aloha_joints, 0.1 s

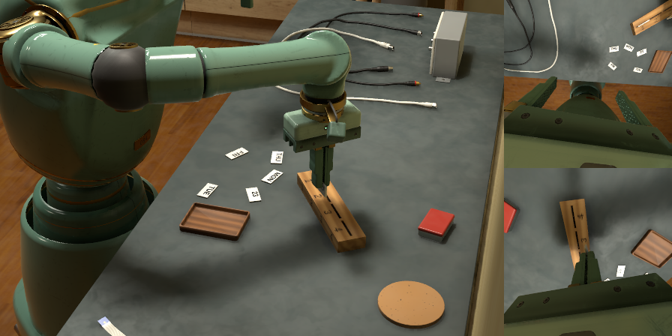R joints 123 27 -105 78 -108 103 -123, 622 -160 78, 0 -1 -100, -65 -76 1, 2. L joints 143 26 -82 106 -98 127 -138, 405 74 279, 0 0 -100, 0 -100 0, 110. Torso joints 162. Camera 1048 -1193 823, -39 74 -54, 89 46 -2
[2.494, 0.448, -1.428, 1.851, -1.702, 2.224, -2.415, 1.00, 2.138, 0.468, -1.830, 1.365, -1.883, 1.798, -2.141, 0.02, 0.162]

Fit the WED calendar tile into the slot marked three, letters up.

[2.494, 0.448, -1.427, 1.851, -1.701, 2.224, -2.415, 1.00, 2.112, 0.421, -1.838, 1.243, -1.888, 1.793, -2.118, 0.00, 0.162]
